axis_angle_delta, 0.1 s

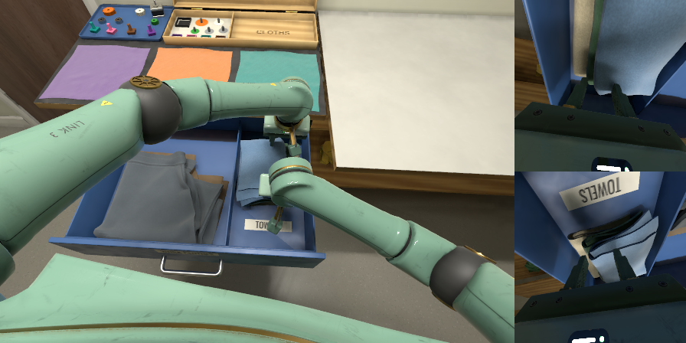R 431 8 734, 37 7 -92, -12 99 3, 46. L 583 28 731, 18 5 -98, -12 99 3, 44. Base. Head 11 60. Camera 152 13 1306, 49 10 -87, 20 -98 0

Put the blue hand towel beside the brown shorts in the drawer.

right position: 0.0 0.0 0.1; rotation: -0.98 0.00 -0.17 0.1; gripper: 5.0
left position: -0.1 0.0 0.1; gripper: 5.1
base: 0.0 0.0 0.0
head: -0.1 -0.1
